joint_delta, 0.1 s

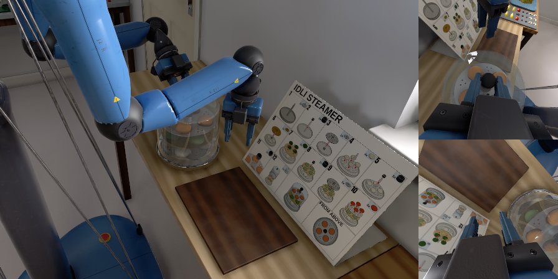R joints -4 3 103 0 -107 136, 451 -192 171, 0 0 -100, -74 67 0, 48. L joints -9 -12 111 47 -82 -71, 389 2 207, 13 -75 -64, -99 -17 0, 31. Torso joints 797. Base. Camera 16 -785 744, 39 68 -63, 88 -47 5

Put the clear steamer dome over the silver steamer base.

L500501499500499501515 B500500500
